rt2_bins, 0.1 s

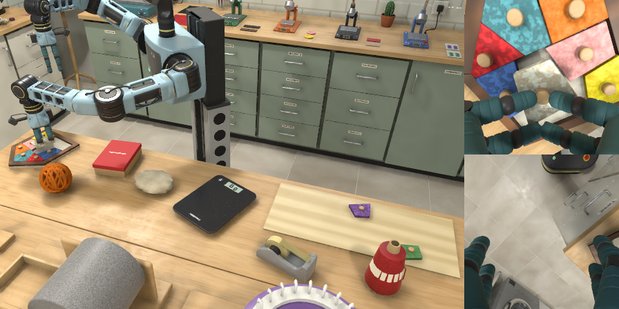R 470 -220 216, 0 0 -100, 0 100 0, 112, tips 19 -66 131, 19 66 131, -19 66 131, -19 -66 131. L 565 69 39, -5 0 -100, -1 -100 0, 10, tips 18 14 108, 19 -12 108, -19 -7 107, -19 6 108. Base. Camera 507 1454 851, -36 -73 -58, -89 45 0

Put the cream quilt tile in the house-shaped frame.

0 128 128 128 128 128 128 0 128 128 128 128 128 128 128 128 128 128 128 128 128 128 124 128 128 128 255 128 128 128 128 128 128 128 128 128 128 128 128 128 128 128
